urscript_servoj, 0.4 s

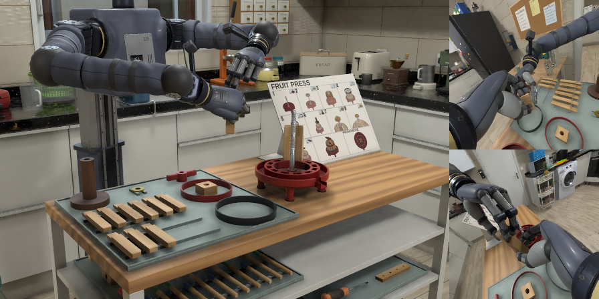R joints 80 49 -84 75 144 -56 -8, 587 -150 245, -42 70 -57, 86 52 0, 17, tips 15 30 124, 23 62 125, 7 62 125, -10 43 56, -22 42 51. L joints 88 19 -84 79 112 -39 -6, 571 -124 298, -13 -45 -88, -48 81 -34, 26, tips 15 -26 124, 23 -67 125, 6 -67 125, -10 -40 66, -21 -39 59. Torso joints 808. Base. Camera 1328 -1183 499, -57 78 -27, 81 59 0
servoj([1.3876, 0.8611, -1.4719, 1.3058, 2.5061, -0.9703, -0.1422]) # right
rq_move(209) # right
set_thumb([0.015, 0.030, 0.124]) # right
set_index([0.023, 0.062, 0.125]) # right
set_middle([0.007, 0.062, 0.125]) # right
set_ring([-0.010, 0.043, 0.056]) # right
set_little([-0.022, 0.042, 0.051]) # right
servoj([1.5438, 0.3264, -1.4608, 1.3821, 1.9472, -0.6838, -0.1109]) # left
rq_move(186) # left
set_thumb([0.015, -0.026, 0.124]) # left
set_index([0.023, -0.067, 0.125]) # left
set_middle([0.006, -0.067, 0.125]) # left
set_ring([-0.010, -0.040, 0.066]) # left
set_little([-0.021, -0.039, 0.059]) # left
set_torso([0.808])
set_base([0.000, 0.000, 0.0000])

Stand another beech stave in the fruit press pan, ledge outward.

servoj([1.3869, 0.8601, -1.4715, 1.3041, 2.5060, -0.9707, -0.1434]) # right
rq_move(248) # right
set_thumb([0.015, 0.042, 0.120]) # right
set_index([0.022, 0.056, 0.123]) # right
set_middle([0.006, 0.056, 0.122]) # right
set_ring([-0.010, 0.043, 0.055]) # right
servoj([1.5433, 0.3279, -1.4615, 1.3843, 1.9459, -0.6828, -0.1103]) # left
rq_move(219) # left
set_thumb([0.015, -0.033, 0.124]) # left
set_index([0.022, -0.060, 0.123]) # left
set_middle([0.005, -0.061, 0.122]) # left
set_ring([-0.010, -0.040, 0.065]) # left
set_little([-0.020, -0.039, 0.059]) # left
